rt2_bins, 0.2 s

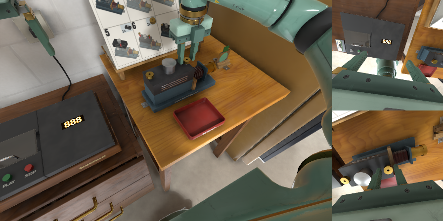R 539 -290 143, 0 1 -100, 0 -100 -1, 34. L 557 114 265, 0 0 -100, 0 -100 0, 110. Base. Camera 179 -33 455, 52 -26 -81, -45 -89 0

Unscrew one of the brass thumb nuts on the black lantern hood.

0 128 128 128 128 128 44 177 128 128 128 128 128 128 0 128 128 128
